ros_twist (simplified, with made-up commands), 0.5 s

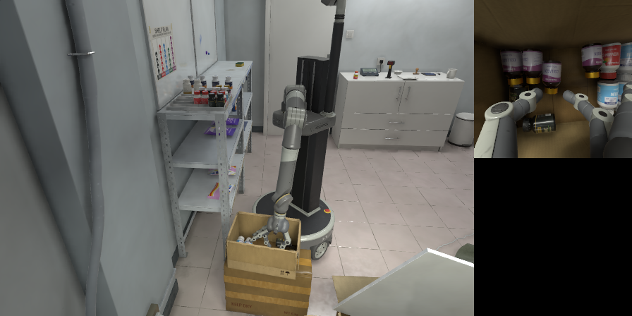R 502 332 468, 19 6 -98, 54 -84 5, 38, tips 0 -31 176, 30 125 157, 0 30 178, -30 125 157. Base. Camera 1325 1140 1577, -53 -72 -46, -80 60 -3

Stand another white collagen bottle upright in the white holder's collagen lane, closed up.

twist: {linear: {x: -0.002, y: -0.002, z: 0.000}, angular: {x: -0.02, y: 0.00, z: 0.00}}
gripper: {position: 0.040}
thumb: {thumb_x: 0.000, thumb_y: 0.000, thumb_z: 0.000}
index: {index_x: 0.000, index_y: 0.000, index_z: 0.000}
middle: {middle_x: 0.000, middle_y: 0.000, middle_z: 0.000}
ring: {ring_x: 0.000, ring_y: 0.000, ring_z: 0.000}
cmd_vel: {linear: {x: 0.000, y: 0.000}, angular: {z: 0.000}}
